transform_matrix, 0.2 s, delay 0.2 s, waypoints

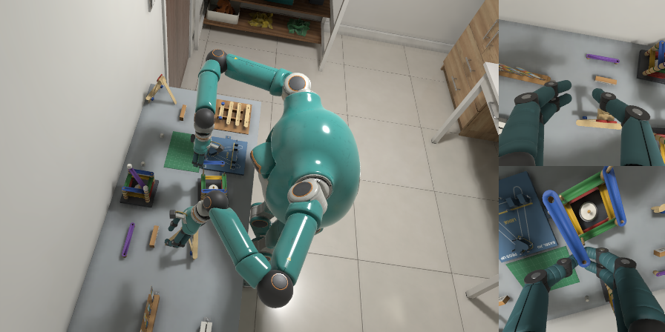R 375 -40 144, 0 8 -100, 32 94 8, 3, tips 0 -11 144, 12 9 146, -12 10 146. L 452 302 210, 55 8 -83, 8 -100 -5, 30, tips 0 24 145, 12 -23 146, -12 -23 147. Base. Camera 370 858 1421, -12 -57 -81, -99 1 14
right matrix: -0.947 0.323 0.004 0.375 0.322 0.943 0.083 -0.040 0.023 0.079 -0.997 0.144; gripper: 0.003; thumb: 0.000 -0.011 0.144; index: 0.012 0.009 0.146; middle: -0.012 0.010 0.146
left matrix: 0.832 0.076 0.550 0.452 0.037 -0.996 0.082 0.302 0.554 -0.048 -0.831 0.210; gripper: 0.030; thumb: 0.000 0.024 0.145; index: 0.012 -0.023 0.146; middle: -0.012 -0.023 0.147
base: 0.000 0.000 0.000

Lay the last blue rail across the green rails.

right matrix: -0.946 0.323 0.003 0.367 0.322 0.942 0.090 -0.035 0.026 0.086 -0.996 0.138; gripper: 0.000; thumb: 0.000 0.011 0.132; index: 0.012 -0.010 0.136; middle: -0.012 -0.010 0.136
left matrix: 0.832 0.075 0.550 0.452 0.036 -0.996 0.082 0.302 0.554 -0.048 -0.831 0.210; thumb: 0.000 0.023 0.146; middle: -0.012 -0.024 0.146
base: 0.000 0.001 0.000
